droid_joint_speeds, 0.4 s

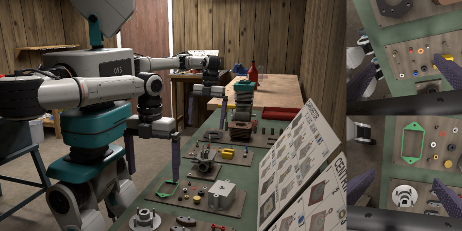R joints 98 54 -98 121 -86 87 -25, 385 -215 97, 0 0 -100, 100 2 0, 128. L joints 87 62 -84 112 -81 88 -42, 407 243 106, -5 -17 -98, 100 -5 -4, 128. Torso joints 387. Base. Camera 732 -863 480, -38 88 -28, 92 39 -3

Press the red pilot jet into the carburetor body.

[0.02, 0.00, -0.02, 0.00, 0.01, -0.01, 0.00, 0.00, 0.26, -0.31, -0.41, -0.02, -0.21, -0.02, 0.41, 0.00, -0.002, 0.000, 0.000, 0.000]
